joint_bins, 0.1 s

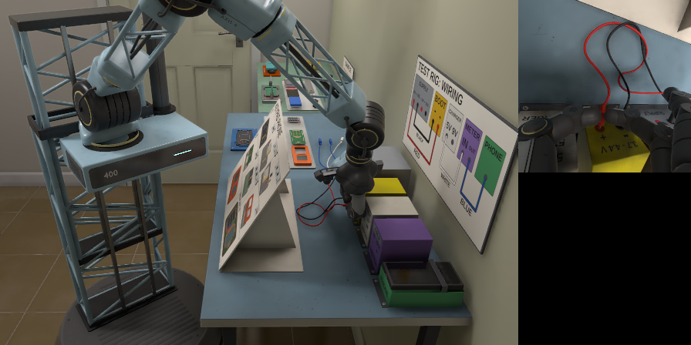R joints -7 44 36 103 -8 44 -110, 547 426 52, -25 22 -94, -84 43 32, 3, tips 0 -17 158, 30 95 176, 0 9 160, -30 95 176. Torso joints 492. Base. Camera 1170 -339 683, -70 53 -49, 60 80 1

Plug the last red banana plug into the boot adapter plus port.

128 128 128 128 128 128 128 0 128 124 130 128 128 128 128 133 131 128 128 128 128 128 128 128
